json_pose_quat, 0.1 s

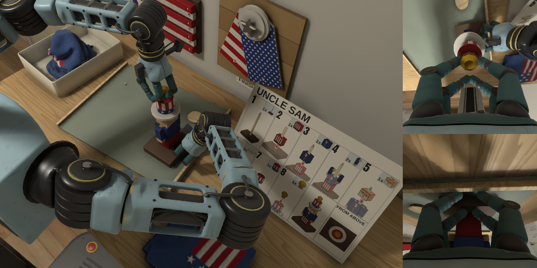R 429 -189 37, 3 45 -89, -100 4 -1, 24, tips 18 -20 130, 19 20 130, -19 13 128, -19 -13 128. L 416 -121 260, 0 0 -100, -26 -97 0, 23, tips 19 19 130, 19 -20 131, -19 -5 126, -19 5 126. Base. Camera -70 -560 935, 51 32 -80, 53 -85 -1
{"right": {"position": [0.429, -0.189, 0.037], "rotation": [0.168, -0.675, 0.702, 0.156], "gripper": 0.024, "thumb": [0.018, -0.020, 0.130], "index": [0.019, 0.020, 0.130], "middle": [-0.019, 0.013, 0.128], "ring": [-0.019, -0.013, 0.128]}, "left": {"position": [0.416, -0.121, 0.260], "rotation": [0.001, -0.991, 0.132, 0.001], "gripper": 0.023, "thumb": [0.019, 0.019, 0.130], "index": [0.019, -0.020, 0.131], "middle": [-0.019, -0.005, 0.126], "ring": [-0.019, 0.005, 0.126]}, "base": [0.000, 0.000, 0.000]}

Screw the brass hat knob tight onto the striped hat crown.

{"right": {"position": [0.429, -0.191, 0.030], "rotation": [0.163, -0.675, 0.703, 0.155], "gripper": 0.028, "thumb": [0.018, -0.022, 0.131], "index": [0.019, 0.021, 0.131], "middle": [-0.019, 0.021, 0.131], "ring": [-0.019, -0.021, 0.131]}, "left": {"position": [0.419, -0.118, 0.260], "rotation": [0.001, -0.975, 0.222, 0.001], "gripper": 0.008, "thumb": [0.019, -0.009, 0.116], "index": [0.020, 0.023, 0.104], "middle": [-0.019, 0.019, 0.110], "ring": [-0.019, -0.019, 0.110]}}
